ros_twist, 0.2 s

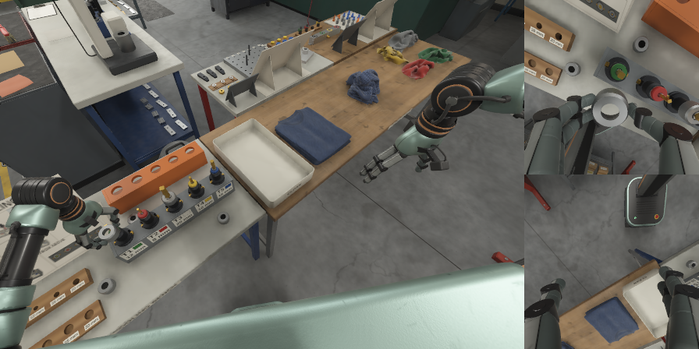R 395 -396 420, 0 0 -100, 0 100 0, 126, tips 0 -75 146, 12 74 147, -12 74 147. L 429 410 235, 0 0 -100, 83 -55 0, 41, tips 0 29 145, 12 -29 146, -12 -29 146. Base. Camera 125 -11 875, 56 -9 -82, -16 -99 0

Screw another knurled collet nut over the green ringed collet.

right_twist: {linear: {x: 0.000, y: 0.000, z: 0.000}, angular: {x: 0.00, y: 0.00, z: 0.00}}
right_gripper: {position: 0.126}
right_thumb: {thumb_x: 0.000, thumb_y: 0.000, thumb_z: 0.000}
right_index: {index_x: 0.000, index_y: 0.000, index_z: 0.000}
right_middle: {middle_x: 0.000, middle_y: 0.000, middle_z: 0.000}
left_twist: {linear: {x: 0.100, y: 0.081, z: 0.059}, angular: {x: -0.01, y: 0.01, z: 0.87}}
left_gripper: {position: 0.026}
left_thumb: {thumb_x: 0.000, thumb_y: 0.000, thumb_z: 0.000}
left_index: {index_x: 0.000, index_y: 0.000, index_z: 0.000}
left_middle: {middle_x: 0.000, middle_y: 0.000, middle_z: 0.000}
cmd_vel: {linear: {x: 0.000, y: 0.000}, angular: {z: 0.00}}
